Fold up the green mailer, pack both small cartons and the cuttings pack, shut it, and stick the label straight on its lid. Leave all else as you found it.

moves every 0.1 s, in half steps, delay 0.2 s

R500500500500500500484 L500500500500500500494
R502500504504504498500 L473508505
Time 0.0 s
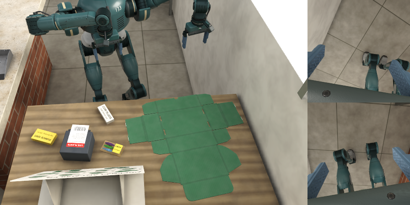C551 R450717499500600500407500462110e376674501 L559716524500600499407500462110e555674598

R503498510508510494475 L433520515500500500489
R504496516513514491500 L407528521
R505494518517516489500 L400530521500500500494e499494512
R512486528530530480500 L400530521e495488503
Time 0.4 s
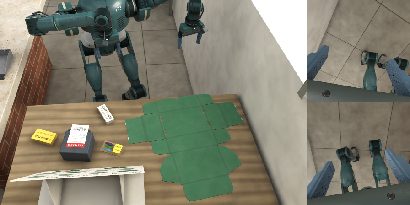C551 R451716501504600505405506469080e374675500 L546719527500600499407500462098e556675600

R518472543548550471500 L400530521501500502494e491488496
R522454547561562470500 L401530522e490488489
R525440543567564472500 L401530522501500502494e486484482
R523430535570560475500 L400530521e482480473
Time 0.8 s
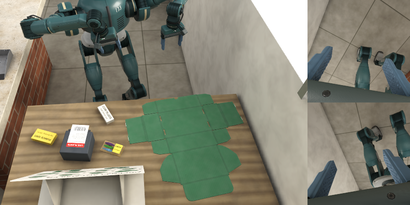C551 R455710509529590532404528508080e366680500 L524726531500600500407500462086e554672600

R519420524574558477500 L400530521e476476467
R515412510577556483500 L429522515
R512406501580552485500 L470510507
R508404489584548488500 L494502501501500502500
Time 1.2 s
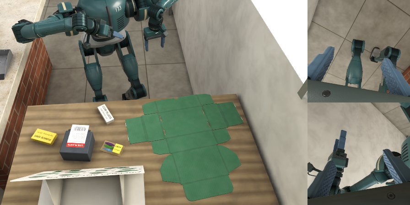C551 R459692514563557553426522564080e355685501 L504732535500600500407500462080e550667594

R501404477585544490500e458516515
R494406467585540490500e459514517
R489408458587536490500e463518515
R484416448592530490500e465516516
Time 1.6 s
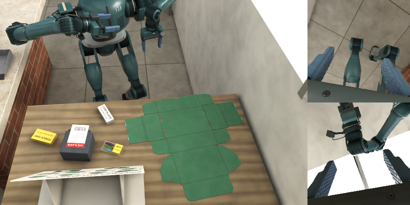C551 R459671509585516550454477586080e346689503 L503733535500600500407500462080e549667593

R478424441593526492500
R475432434593522492500
R471442427592518490500
R467468402573534489500
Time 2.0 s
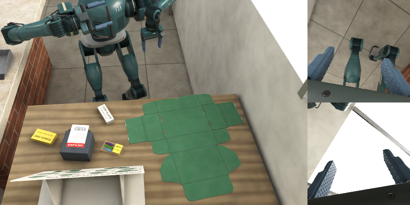C551 R455654496594480529467425558080e339693507 L503732535500600500407500462080e549667594

R459496370547560491500
R449520351532578497500
R442538350529584503500
R445550369536578504500
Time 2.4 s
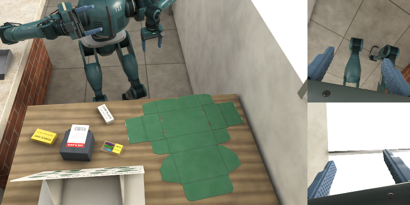C551 R445652469593470479478408533080e331694513 L503732535500600500407500462080e549667594

R453562398547566500500e499454521
R469572433563546492500
R488578464579526479500
R503584489587518468500
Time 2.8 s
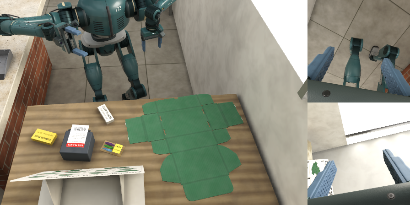C551 R435665446570487430487401504080e330686517 L503733535500600500407500462080e549667594

R509592504589518467500
R510600519589520472500
R510606533589522476500e519480493
R511610551590526482500e523476492
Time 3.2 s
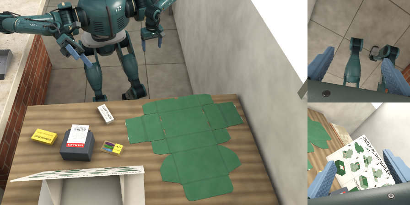C551 R436685447560522423460425447080e333683516 L503733535500600500407500462080e549667594

R506612567591530489500e527478491
R499610584590536496500e528480490
R492606601588540504500e530480489
R482598618584542515500e535476489
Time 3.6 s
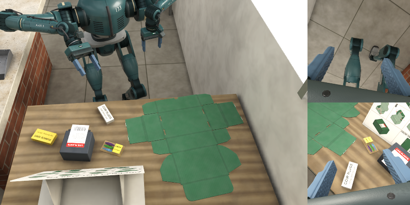C551 R437710461548565441438477425080e338678514 L503733535500600500407500462080e549667593

R470586628581546525500e540472490
R457570638575548535500e544470493
R444552644569548545500e544472493
R455528607549534538500e534478496
